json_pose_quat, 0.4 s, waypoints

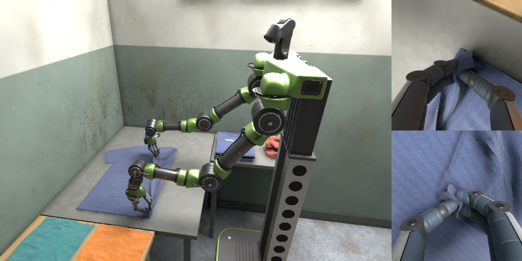R 715 -245 851, -24 0 -97, -82 53 20, 0, tips 0 -6 144, 12 6 145, -12 8 146. L 599 257 849, -42 -1 -91, 84 36 -39, 0, tips 0 10 145, 12 -4 147, -12 -8 147. Base. Camera 235 1102 1760, 13 -88 -46, -99 -15 2
{"right": {"position": [0.715, -0.245, 0.851], "rotation": [0.107, 0.482, -0.868, -0.057], "gripper": 0.000, "thumb": [0.000, -0.006, 0.144], "index": [0.012, 0.006, 0.145], "middle": [-0.012, 0.008, 0.146]}, "left": {"position": [0.599, 0.257, 0.849], "rotation": [0.176, -0.551, -0.806, 0.125], "gripper": 0.000, "thumb": [0.000, 0.010, 0.145], "index": [0.012, -0.004, 0.147], "middle": [-0.012, -0.008, 0.147]}, "base": [0.000, 0.000, 0.000]}

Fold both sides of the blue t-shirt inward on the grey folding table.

{"right": {"position": [0.717, -0.245, 0.851], "rotation": [0.083, 0.483, -0.870, -0.045], "gripper": 0.040, "thumb": [0.000, -0.031, 0.146], "index": [0.012, 0.030, 0.147], "middle": [-0.012, 0.029, 0.147]}, "left": {"position": [0.601, 0.257, 0.849], "rotation": [0.138, -0.555, -0.815, 0.094], "gripper": 0.040, "thumb": [0.000, 0.031, 0.145], "index": [0.012, -0.030, 0.146], "middle": [-0.012, -0.030, 0.146]}}
